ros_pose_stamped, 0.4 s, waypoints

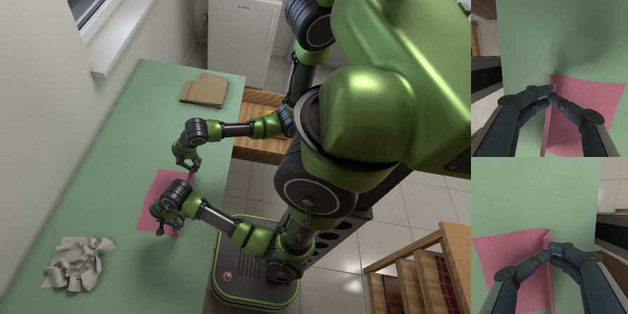R 385 -119 230, -19 0 -98, -98 1 19, 0, tips 0 -6 142, 12 7 144, -12 7 145. L 391 123 230, -18 0 -98, 98 0 -18, 0, tips 0 6 142, 12 -6 145, -12 -6 145. Base. Camera 214 471 1190, 0 -58 -82, -99 -14 9
right_pose: {position: {x: 0.3852, y: -0.1190, z: 0.2298}, orientation: {x: 0.702, y: -0.706, z: -0.069, w: 0.066}}
right_gripper: {position: 0.0000}
right_thumb: {thumb_x: 0.0000, thumb_y: -0.0062, thumb_z: 0.1425}
right_index: {index_x: 0.0115, index_y: 0.0066, index_z: 0.1443}
right_middle: {middle_x: -0.0115, middle_y: 0.0071, middle_z: 0.1447}
left_pose: {position: {x: 0.3908, y: 0.1226, z: 0.2297}, orientation: {x: -0.704, y: -0.704, z: 0.066, w: 0.064}}
left_gripper: {position: 0.0000}
left_thumb: {thumb_x: 0.0000, thumb_y: 0.0057, thumb_z: 0.1424}
left_index: {index_x: 0.0115, index_y: -0.0058, index_z: 0.1445}
left_middle: {middle_x: -0.0115, middle_y: -0.0063, middle_z: 0.1447}
base: {forward: 0.0000, left: 0.0000, turn_left: 0.000}

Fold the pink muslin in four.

right_pose: {position: {x: 0.4341, y: -0.1212, z: 0.2329}, orientation: {x: 0.696, y: -0.704, z: -0.102, w: 0.098}}
right_thumb: {thumb_x: 0.0000, thumb_y: -0.0004, thumb_z: 0.1396}
right_index: {index_x: 0.0115, index_y: 0.0024, index_z: 0.1428}
right_middle: {middle_x: -0.0115, middle_y: 0.0015, middle_z: 0.1426}
left_pose: {position: {x: 0.4413, y: 0.1206, z: 0.2325}, orientation: {x: -0.698, y: -0.702, z: 0.099, w: 0.100}}
left_thumb: {thumb_x: 0.0000, thumb_y: -0.0004, thumb_z: 0.1394}
left_index: {index_x: 0.0115, index_y: -0.0010, index_z: 0.1426}
left_middle: {middle_x: -0.0115, middle_y: -0.0015, middle_z: 0.1424}
base: {forward: 0.0001, left: 0.0000, turn_left: 0.000}
